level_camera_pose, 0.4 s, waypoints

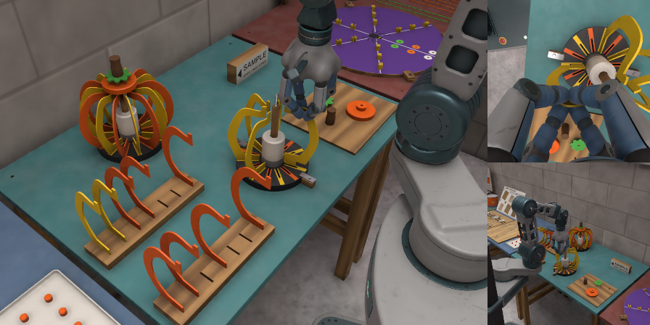R 129 566 758, 0 100 0, -33 0 94, 5, tips 0 -12 156, 11 0 156, 0 12 156, -11 0 157. Base. Camera 748, 0 69 73, 100 -1 0
R532642439500600500467500594005t500500500i500500500m500500500r500500500 B500500500

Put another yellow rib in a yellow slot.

R533642440500600500464500593000t500509495i484500490m500485491r518499489
